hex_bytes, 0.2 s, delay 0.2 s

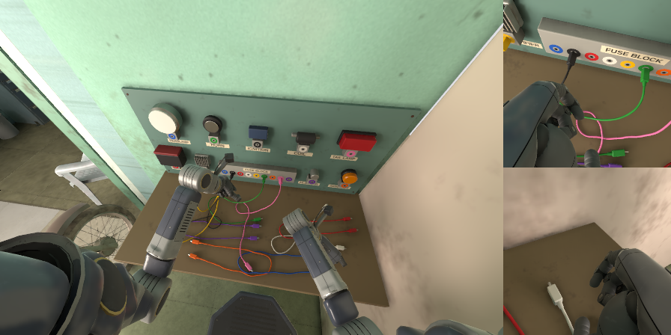R 303 724 207, 43 86 26, 52 0 -85, 25, tips 16 20 106, 17 74 108, 7 44 74, -10 40 66, -22 39 60. L -51 595 371, 61 78 -15, 33 -42 -84, 24, tips 16 -20 107, 16 -74 107, 7 -43 74, -10 -40 66, -22 -39 59. Base. Camera 757, 0 76 65, 100 0 0

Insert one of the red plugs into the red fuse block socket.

7FF7657D48B675578FBEE800800800800800800800800800800800800800800800800800800800800800BE5800800800800800800800800800800800800800800800800800800
